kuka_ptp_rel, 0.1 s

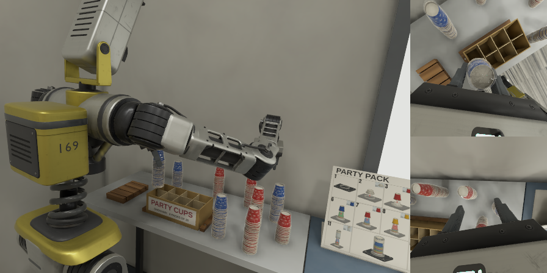R joints 63 40 -44 66 -118 82 -8, 623 -321 223, 37 15 -92, 37 -93 0, 69. L joints 79 37 -87 126 -115 79 51, 383 52 213, 29 -23 -93, -63 -78 0, 48. Torso joints 469. Base. Camera -374 -617 555, 84 50 -22, 52 -85 7

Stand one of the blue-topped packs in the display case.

L: PTP_REL {A1 -0.12, A2 -1.04, A3 -0.13, A4 0.73, A5 -0.53, A6 0.74, A7 1.63}
L: GRIP(44.2)
